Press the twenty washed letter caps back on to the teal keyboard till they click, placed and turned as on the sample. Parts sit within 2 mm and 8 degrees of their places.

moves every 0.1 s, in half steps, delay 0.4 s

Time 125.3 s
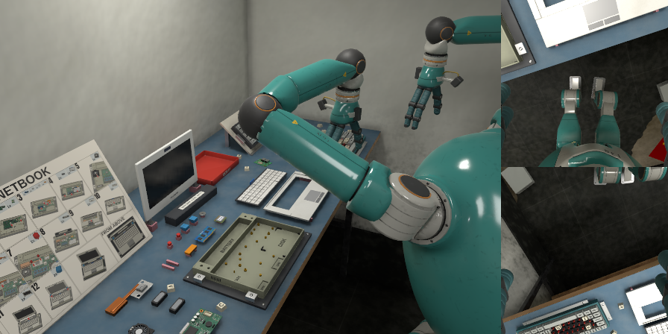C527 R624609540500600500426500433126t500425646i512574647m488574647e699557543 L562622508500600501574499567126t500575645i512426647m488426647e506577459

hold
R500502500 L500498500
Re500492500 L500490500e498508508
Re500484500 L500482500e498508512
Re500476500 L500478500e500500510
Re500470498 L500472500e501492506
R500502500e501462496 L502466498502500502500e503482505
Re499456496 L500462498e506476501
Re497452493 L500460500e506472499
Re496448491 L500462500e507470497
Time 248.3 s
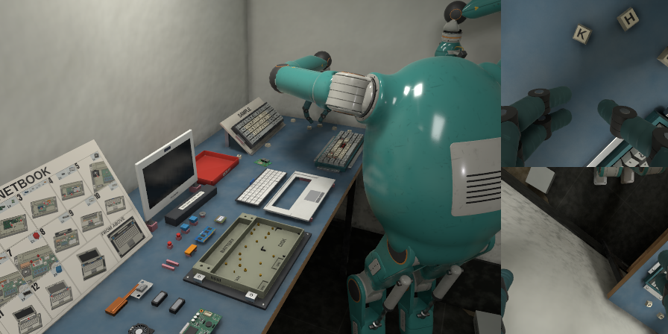C527 R666609614501600500403501476126t500425646i512574647m488574647e728529578 L566658666498600499599503511023t500521646i512480647m488481647e532598602

L500508500
hold
hold
L500518500t500496500i500505500m500505500
L500534502t500495500i500506500
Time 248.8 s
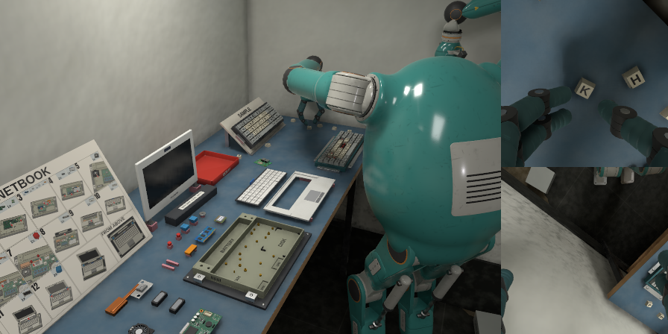C527 R666609614501600500403501476126t500425646i512574647m488574647e728529578 L564665674500600499599500515023t500521646i512480647m488481647e539601604

L502532500t500495500i500506500m500506500
L500518500t500495500i500506500m500506500
L500508500t500495500i500506500m500506500
Lt500495500i500506500m500506500
Lt500499500i500502500m500506500
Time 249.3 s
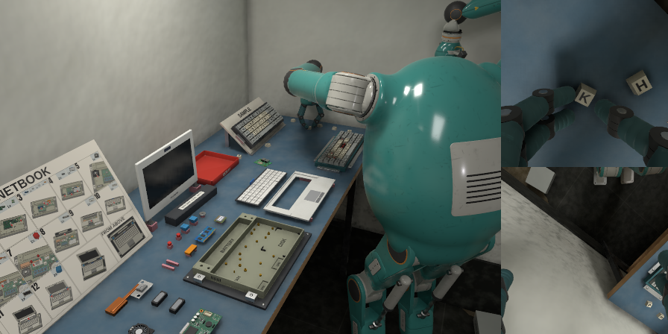C527 R666609614501600500403500476126t500425646i512574647m488574647e728529578 L564670675500600500599500515015t500517646i512485647m488485647e540603604

Lt500498499i500503499m500501499
Lt500497498i500504498m500501499
L502508500500502500500
L502504500t500497499
L502488498500498500500
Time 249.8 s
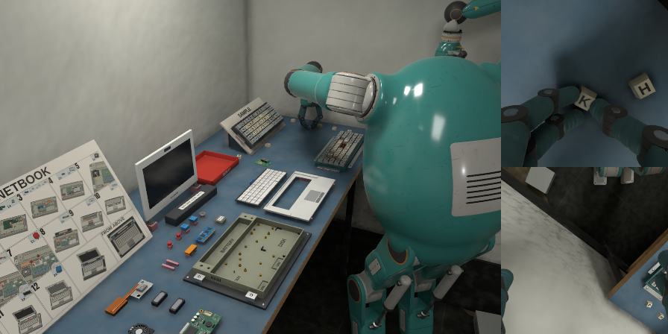C527 R666609614501600500403500476126t500425646i512574647m488574647e728529578 L563671675500600500599500515006t500513646i512487647m488493646e540603604

L503468495498490500500
L510450482500476500500
L520444463500462500500
L533458439500448500500
L542474425500440500500
L545488417498438500500
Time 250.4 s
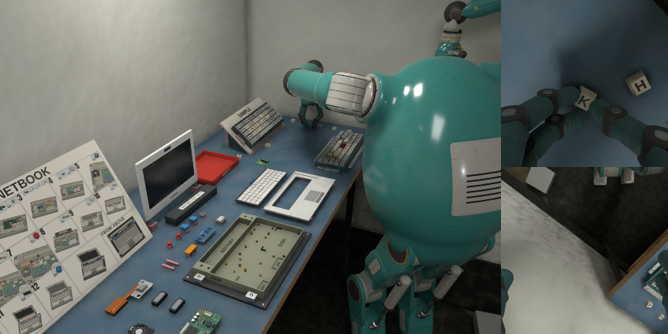C527 R666609614501600500403500476126t500425646i512574647m488574647e728529578 L564666674500600500598500520006t500513645i512487647m488493646e537601603

L546492415498438500500
L546496413500436500500
L548498416500436500500
L548502416498436500500
L545504417498438500500
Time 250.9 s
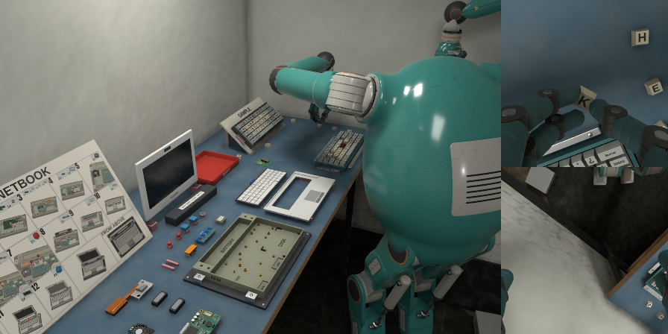C527 R666609614500600500403500476126t500425646i512574647m488574647e728529578 L573658658500600500579500561006t500513645i512487647m488493646e526599598

L542508423500442500500
L536510436500448500500
L523518456498460500500
L513522476498472500500
L506516489
